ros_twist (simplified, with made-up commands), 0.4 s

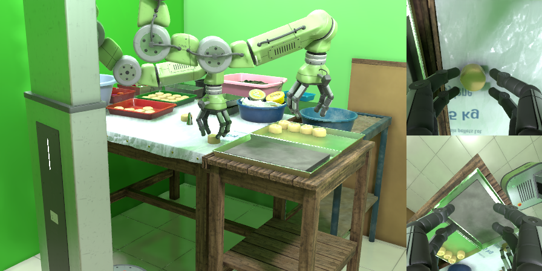R 440 -451 195, 6 12 -99, -88 47 0, 62, tips 18 -39 147, 18 39 146, -18 39 146, -18 -39 146. L 450 -41 35, 0 -1 -100, -18 98 -1, 47, tips 18 32 146, 18 -31 146, -18 -33 146, -18 34 147. Base. Camera -756 -1250 530, 66 69 -28, 72 -69 1

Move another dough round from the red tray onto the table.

right_twist: {linear: {x: 0.000, y: 0.000, z: 0.000}, angular: {x: 0.00, y: 0.00, z: 0.00}}
right_gripper: {position: 0.062}
right_thumb: {thumb_x: 0.000, thumb_y: 0.000, thumb_z: 0.000}
right_index: {index_x: 0.000, index_y: 0.000, index_z: 0.000}
right_middle: {middle_x: 0.000, middle_y: 0.000, middle_z: 0.000}
right_ring: {ring_x: 0.000, ring_y: 0.000, ring_z: 0.000}
left_twist: {linear: {x: 0.031, y: 0.185, z: 0.089}, angular: {x: 0.01, y: 0.00, z: 0.00}}
left_gripper: {position: 0.047}
left_thumb: {thumb_x: 0.000, thumb_y: 0.000, thumb_z: 0.000}
left_index: {index_x: 0.000, index_y: 0.000, index_z: 0.000}
left_middle: {middle_x: 0.000, middle_y: 0.000, middle_z: 0.000}
left_ring: {ring_x: 0.000, ring_y: -0.003, ring_z: -0.001}
cmd_vel: {linear: {x: 0.000, y: 0.000}, angular: {z: 0.000}}
